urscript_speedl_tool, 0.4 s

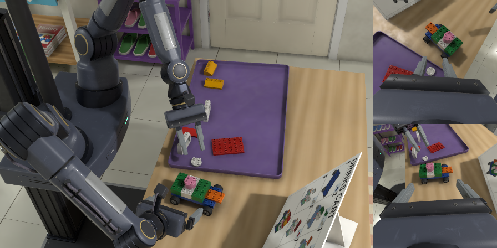R -91 973 688, 33 57 75, 92 0 -40, 110. L -49 999 903, 18 77 -61, -96 0 -28, 40. Base. Camera 1093, -5 71 71, 100 7 0

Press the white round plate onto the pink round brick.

speedl(in_tool([0.000, 0.000, 0.000, 0.00, 0.00, 0.00]), a=5) # right
rq_move(0) # right
speedl(in_tool([-0.070, -0.016, 0.021, -0.27, -0.19, 0.36]), a=5) # left
rq_move(162) # left
set_base([0.000, 0.000, 0.000])
